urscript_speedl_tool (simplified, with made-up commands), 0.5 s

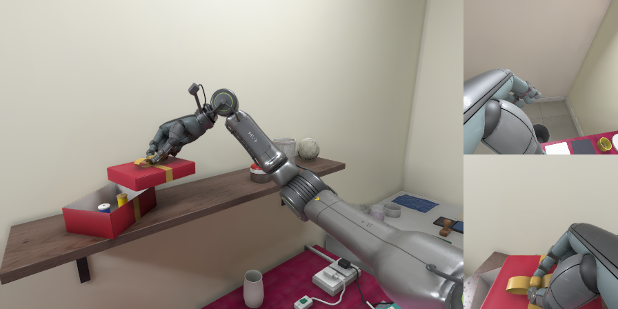R -219 176 683, -50 67 -55, -72 3 69, 5, tips 18 38 148, 20 68 149, 7 53 75, -12 50 67, -26 50 60. L -230 119 -316, -35 76 55, 77 -10 63, 114, tips 18 13 147, 25 -124 148, 5 -124 149, -15 -125 145, -33 -123 122. Camera 1672, -1 25 97, 100 3 0

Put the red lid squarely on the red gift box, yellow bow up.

right: speedl(in_tool([0.085, 0.040, 0.115, 0.40, -0.04, -0.38]), a=5)
right: rq_move(255)
right: set_thumb([0.000, 0.000, 0.000])
right: set_index([0.000, 0.000, 0.000])
right: set_middle([0.000, 0.000, 0.000])
right: set_ring([0.000, 0.000, 0.000])
right: set_little([0.000, 0.000, 0.000])
left: speedl(in_tool([0.000, 0.000, 0.000, 0.00, 0.00, 0.00]), a=5)
left: rq_move(0)
left: set_thumb([0.000, 0.000, 0.000])
left: set_index([0.000, 0.000, 0.000])
left: set_middle([0.000, 0.000, 0.000])
left: set_ring([0.000, 0.000, 0.000])
left: set_little([0.000, 0.000, 0.000])
